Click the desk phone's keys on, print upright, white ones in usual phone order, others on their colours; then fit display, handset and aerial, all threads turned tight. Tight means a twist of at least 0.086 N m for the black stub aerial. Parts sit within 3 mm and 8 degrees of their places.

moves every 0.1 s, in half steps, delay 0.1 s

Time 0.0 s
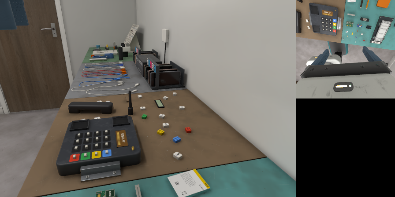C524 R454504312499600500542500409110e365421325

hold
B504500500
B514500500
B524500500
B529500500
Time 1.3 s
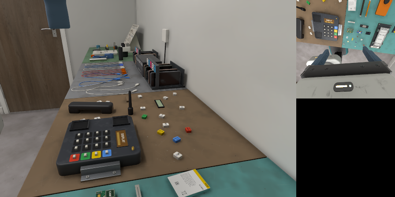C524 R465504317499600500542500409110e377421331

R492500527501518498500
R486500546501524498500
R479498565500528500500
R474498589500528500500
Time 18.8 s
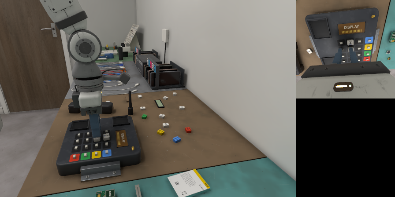C524 R461575358501600499520499402023e420434346

R499500497
hold
R500500500
R500500500
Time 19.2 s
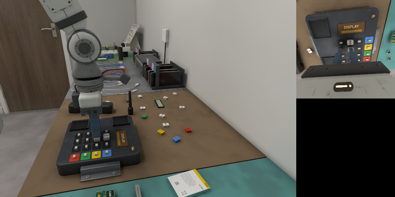C524 R461575358500600500520500402023e419434345

R500498500
R504490501
R511480504500498500509
R533480510500490500500
R555486518500482500500
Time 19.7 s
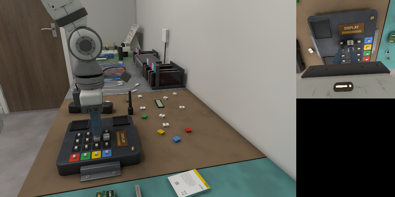C524 R462573358500600500521500402023e418433345

R580492525500474500500
R597494531500470500500
R607498534500468500500
R607504534500468500500
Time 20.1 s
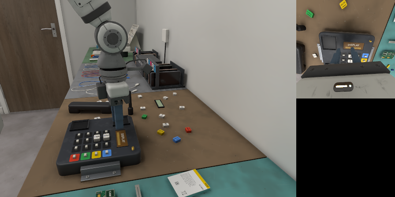C524 R478570363500600500537500407032e425437347

R601512532500468500500
R589518530501468498500
R568528523501468498500
R548534515501468498500
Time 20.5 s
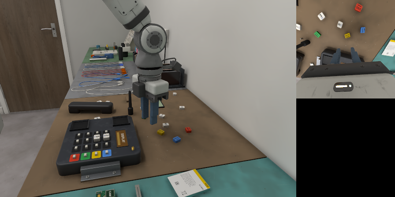C524 R499573370499600500559500419032e437447351

R527530508501476498500
R509522503501486498500
R502510501
R500504500
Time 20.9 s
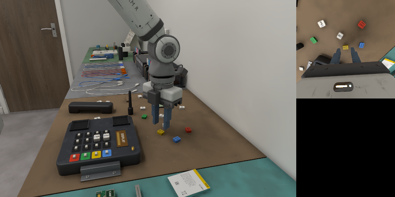C524 R506579372500600500573500431032e444454353

hold
hold
R500512500
R500524500
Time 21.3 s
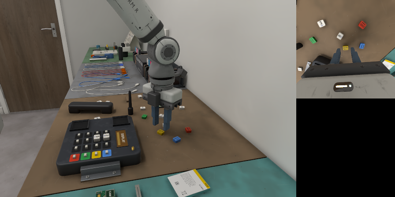C524 R506580373500600500573500431032e444454353

R500528500
R500522500
R500512500
R500502500498500499500
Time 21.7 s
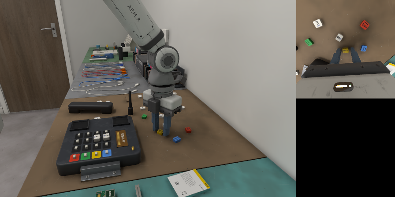C524 R507585373500600500572500431032e447458354

hold
R500498500500500500484
R500500500
hold
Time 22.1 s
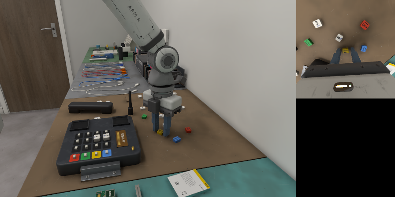C524 R507585373500600500573500431032e446457354

hold
hold
R500500500500500500494
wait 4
R498486499
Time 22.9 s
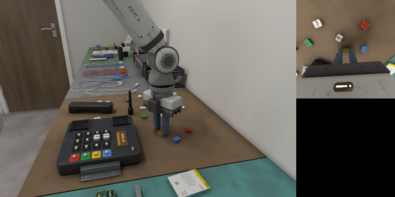C524 R507585373500600500573500431019e447458354

R497472497
R487452489500510500500
R470442476499520502500
R442444454500526500500
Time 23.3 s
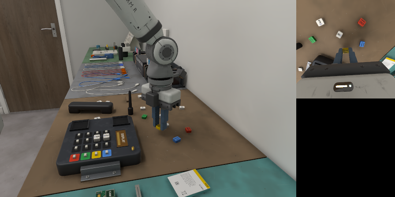C524 R503576370500600500567500426019e441451352

R418456434500530500500
R403472420500532500500
R398488416499532502500
R401498422499532502500
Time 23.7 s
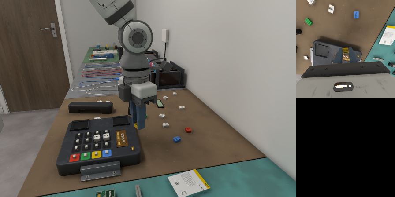C524 R487570356501600500551500414019e430440345

R408502426499532502500
R424506439499534502500
R442510454500532500500
R462512469500522500500
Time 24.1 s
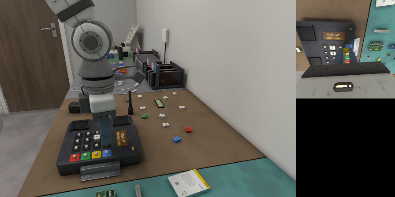C524 R467571341500600500526500403019e419432336

R479512482499514502500
R492508493
hold
hold
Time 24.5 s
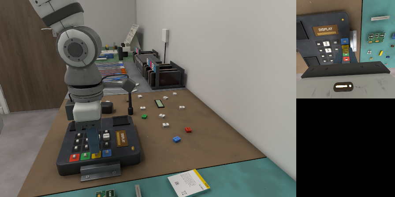C524 R464572339499600500520500402019e419433335

hold
R500506500
R500512500
R498512499
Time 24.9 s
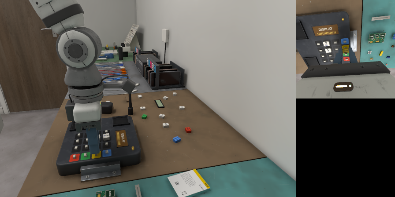C524 R464574339499600500520500402019e421433335

R500510500
R500508500501500498500
R500508500
R498506499
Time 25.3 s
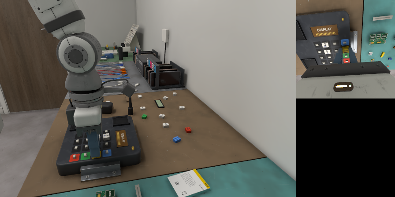C524 R465575339500600500520500402019e422434335

hold
hold
R498502499499500502510
R498502499499500502504
R498500499
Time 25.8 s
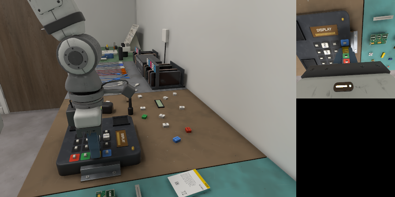C524 R464576339500600500520500402023e422434335

R498490499
R499478504
R496484516
R496496528
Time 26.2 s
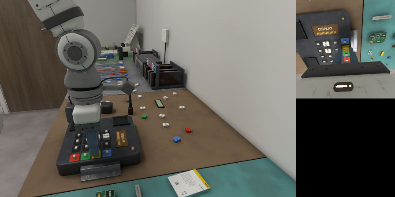C524 R464573340500600500520500402023e420433336

R496508522
R499514508
R500522500
R500528500
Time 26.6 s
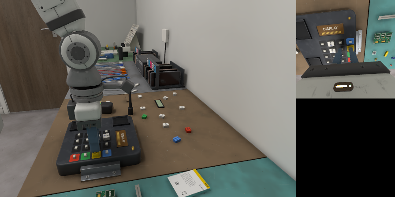C524 R463575343500600500520500402023e421433337

R501528498
hold
R500514500
R500502500
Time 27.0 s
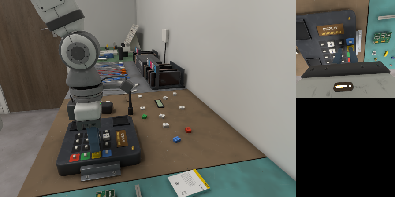C524 R463575343500600499520499402023e421434338

R501500498
hold
hold
hold
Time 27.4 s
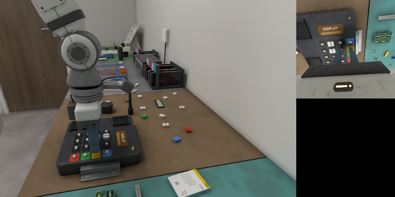C524 R463575343500600500520500402023e421434337

R501488503
R499476508
R493474531501494498500
R485480558500488500500
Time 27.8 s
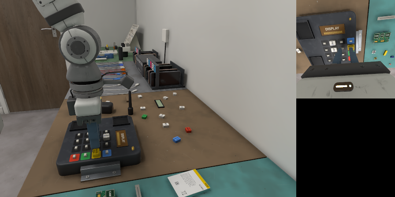C524 R463571346500600500521500402023e417432338

R481486587500484500500
R479490605500484500500
R476494615500482500500
R473496620500482500500
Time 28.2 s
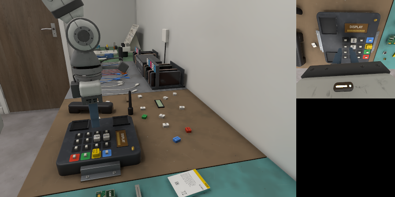C524 R459569363500600499531499405023e414431345

R473498620502482501500
R473498620502482501500
R475502621502480501500
R475504623502480501500
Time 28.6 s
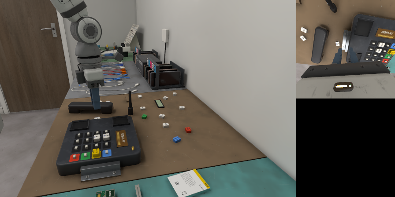C524 R454568389501600499544499410023e411432357

R473508620502482501500
R474512618502482501500
R477518611502482501500
R478524601500482500500
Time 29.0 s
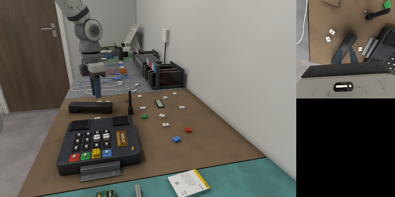C524 R448571417501600500558499418023e410439374

R483532577500480500500
R488536555502482501500
R495530530502488501500
R498522510502492501500
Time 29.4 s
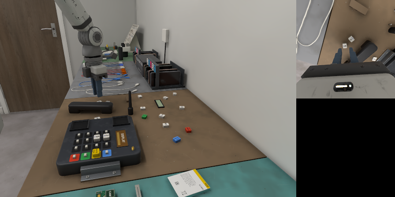C524 R445577430500600500566499425023e411444383

R499512502
hold
R500500500500500500500
hold
R501502498
R499514496
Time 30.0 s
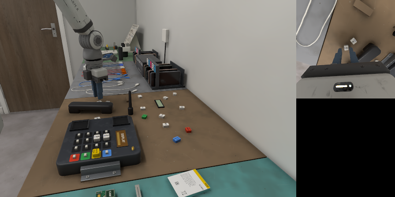C524 R445579430500600500568500427023e412446385

R500524494
R499526496500502500500
R500522500
R500512500
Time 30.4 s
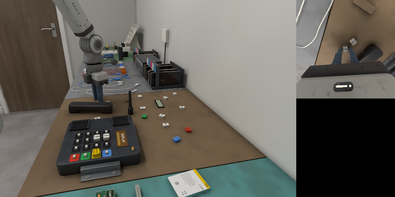C524 R445584429500600500568500426023e414449387

hold
hold
R500498500500500500489
hold
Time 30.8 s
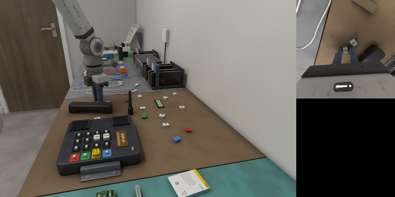C524 R445585429500600500568500426023e414449387

hold
R498500499500500500495
hold
hold
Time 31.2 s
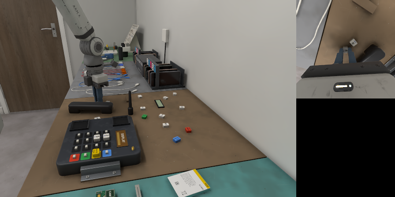C524 R445585429500600500568500426015e414449387

hold
hold
R500488500
R501472498500498500500
R502454490500488500500
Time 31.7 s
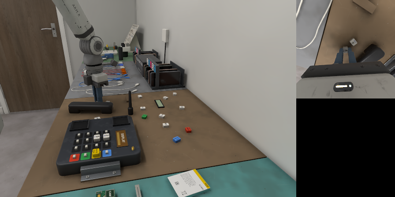C524 R445582429500600500568500427015e413447386

R504440476500478500500
R512436445500468500500
R520440416498464499500
R524456394498462499500
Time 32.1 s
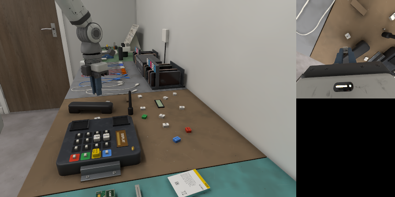C524 R447569418500600500582500443015e409438374

R524474385498460499500
R527488380498460499500
R527494378498462499500
R527500378498462499500
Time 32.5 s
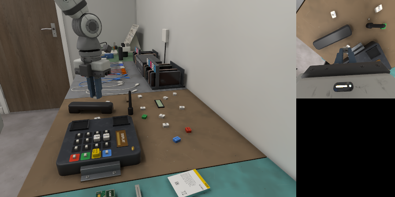C524 R452566396500600500594500466015e409433363

R527504380498462499500
R526508386498460499500
R523514396498460499500
R518520415498462499500
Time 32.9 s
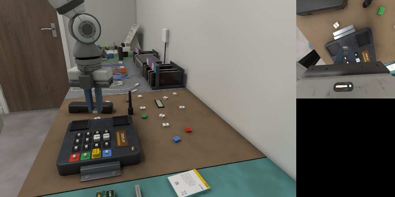C524 R458567369500600501600500498015e412430348

R514524437498464499500
R509524465498472499500
R503522486498482499500
R501512496
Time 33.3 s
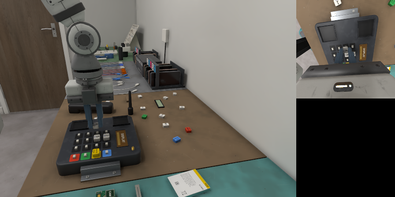C524 R460571360500600500598500518015e415432345

hold
hold
hold
R500506500
R500512500
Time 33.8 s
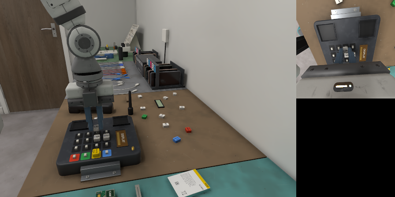C524 R460572360500600500598500520015e417433346

R502514501
R502510501
R500508500
R498508499
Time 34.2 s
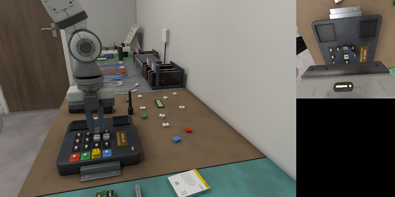C524 R460575360500600500598500520015e419434347

R500508500
hold
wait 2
R500502500500500500510
R500502500500500500504
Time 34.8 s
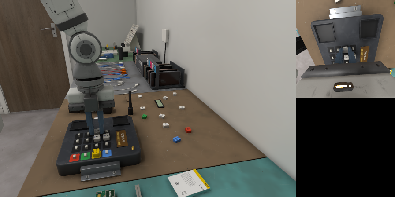C524 R460576360500600500598500520015e420434347

hold
hold
R500494500
R500482500
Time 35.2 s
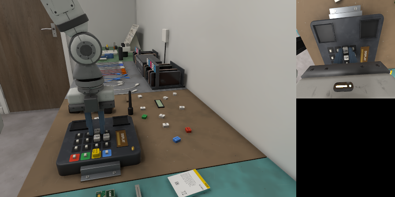C524 R460576360500600500598500520019e420434347

R508480503
R519490507
R522502510
R512510507
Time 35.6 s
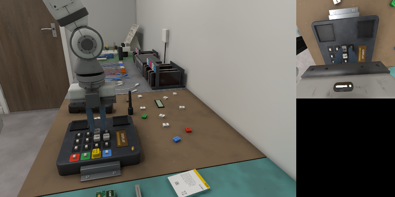C524 R462573361500600500598500520019e419433346

R502518501
R501526498
R501530498
hold
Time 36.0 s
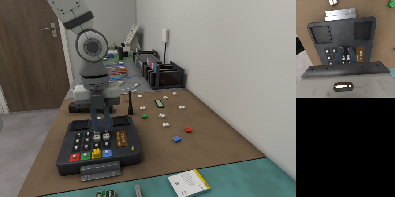C524 R464575362500600500598500520019e421435347

R501522498
R501508498
R499500497
hold
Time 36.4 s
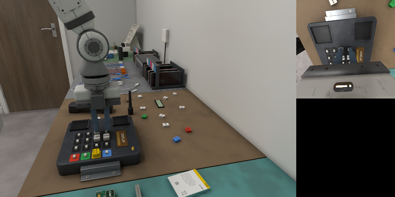C524 R464575362499600500598501520019e421435347

hold
R500500500
hold
R504494501
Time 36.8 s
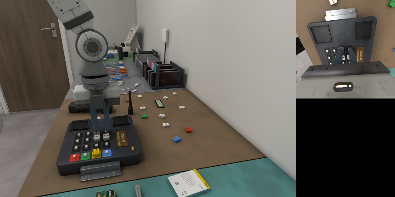C524 R464575361500600500598500520019e421435347

R507484505
R518480515500494500509
R534484529500484500500
R552490544500474500500
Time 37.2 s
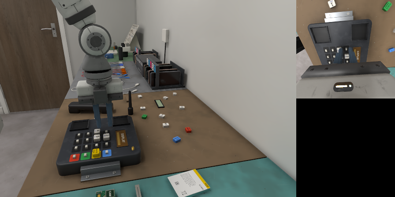C524 R468571365500600500597500525022e420434348

R571494557500468500500
R581496565500464500500
R586498569500462500500
R587500570500464500500
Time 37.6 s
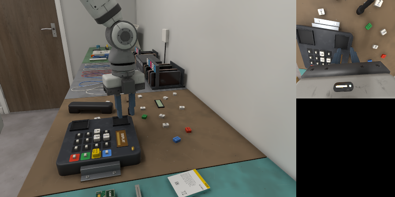C524 R484570378500600500587500549028e428441355

R587504570500464500500
R584510569500464500500
R577516564503464499500
R562524552503464499500
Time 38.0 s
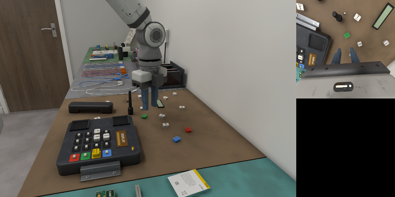C524 R500572391499600499573501568028e436450361

R547530536501464498500
R530530524501470498500
R515526512501480498500
R505516504501490498500
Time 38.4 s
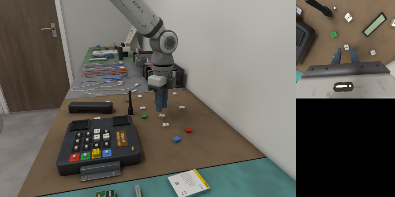C524 R509578399500600500553500585028e445461367

R500506500500496500500
hold
hold
R500514500500496500500
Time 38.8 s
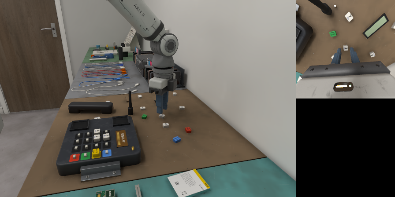C524 R509579399500600500552500586028e445462367

R500526500501492498500
R500528500500494500500
R498520499
R498512499
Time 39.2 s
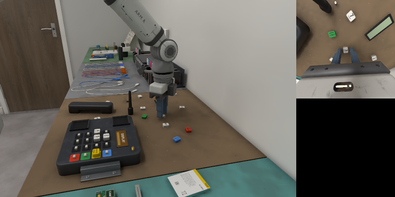C524 R509585399500600500548500588028e447465368

R500504500
hold
R500498500500500500484
hold
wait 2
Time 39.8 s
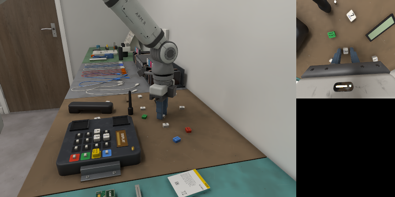C524 R509585399500600500548500588022e447465368

hold
R500500500501500498495
hold
R500500500500500500500
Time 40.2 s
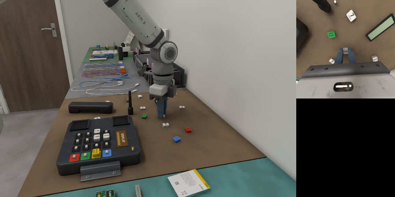C524 R510585399500600500548500588015e447465368

hold
hold
hold
R498488499
R497472497500502500500
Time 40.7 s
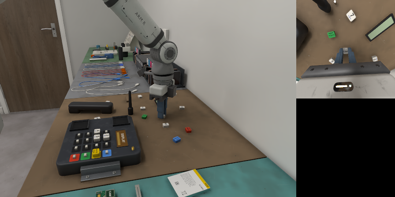C524 R510585399500600500548500588015e447465368

R488454485500510500500
R477446470500522500500
R458446446500532500500
R439456422500536500500
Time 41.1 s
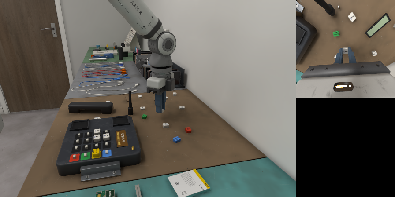C524 R506575394501600500558500582015e440454363

R425470407499538502500
R421484401499538502500
R422494399499538502500
R422500399500538500500
